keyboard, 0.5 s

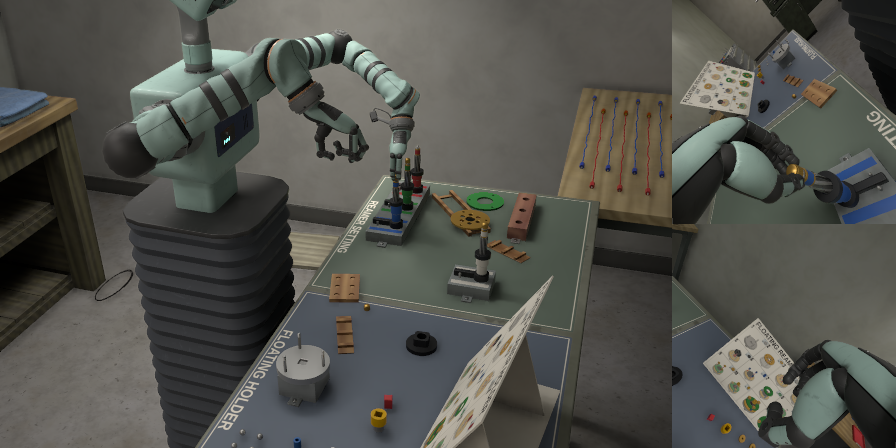R -9 559 1220, 0 100 0, 94 0 -35, 14, tips 14 21 91, 14 58 92, 5 36 62. L 129 873 1817, 0 100 1, 9 -1 100, 6, tips 13 -29 104, 20 -49 105, 5 -47 105. Base. Camera 1952, -2 49 87, 100 3 0

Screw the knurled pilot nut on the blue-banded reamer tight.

L> d1 e53 x6 thumb 0 4 1 index 0 -2 1 middle 1 -2 1
